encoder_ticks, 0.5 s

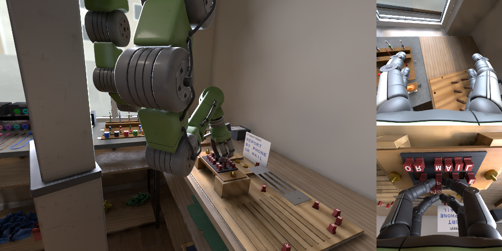R joints -26 -27 37 103 123 124 89, 416 -101 110, 32 -12 -94, 34 94 0, 9, tips 18 -13 147, 18 12 147, -18 7 146, -18 -7 146. L joints 42 1 40 100 146 108 -106, 499 572 352, 59 52 -62, 78 -57 26, 126, tips 18 74 147, 18 -74 147, -18 -74 147, -18 74 147. Torso joints 760. Base. Camera -149 -495 425, 64 72 -27, 75 -66 5
1750,1742,2474,3222,3443,3454,3057,9,18,-13,147,18,12,147,-18,7,146,-18,-7,146,2526,2061,2503,3180,3709,3273,847,126,18,74,147,18,-74,147,-18,-74,147,-18,74,147,760,0,0,2048

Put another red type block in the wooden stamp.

1748,1737,2497,3224,3419,3489,3036,23,18,-18,147,18,20,146,-18,17,146,-18,-17,146,2526,2061,2503,3180,3709,3273,847,126,18,74,147,18,-74,147,-18,-74,147,-18,74,147,760,0,0,2048
